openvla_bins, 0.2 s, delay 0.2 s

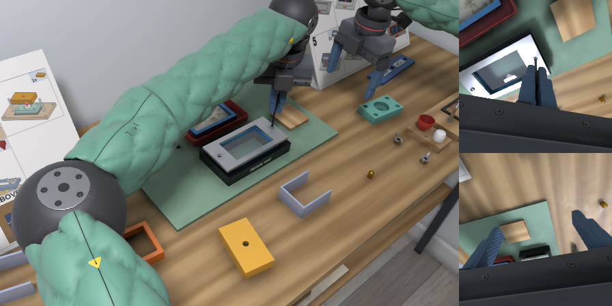R 265 -161 935, -12 72 68, 59 61 -54, 100. L 97 -99 897, -6 67 74, 100 5 4, 4. Base. Camera 667, 6 -71 -70

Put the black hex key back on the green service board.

96 133 112 114 125 171 140 127 120 119 129 131 123 0 128 128 128
